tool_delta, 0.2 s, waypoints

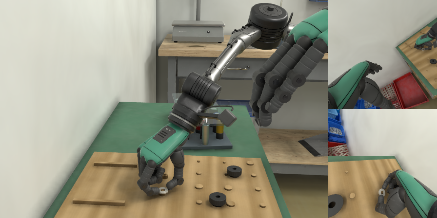R -2 396 673, 0 100 1, -83 1 -55, 9, tips 17 29 106, 18 62 108, 6 43 74, -10 40 66, -22 40 59. L 168 133 405, 0 100 -1, 100 0 -2, 96, tips 15 12 123, 21 -106 124, 4 -106 125, -13 -107 122, -28 -104 102. Base. Camera 1227, 0 31 95, 100 -1 0

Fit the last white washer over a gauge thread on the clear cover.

R500500500500500500498t500502500i500501500m500500500r500500500l500500500 L500500500 B500500500
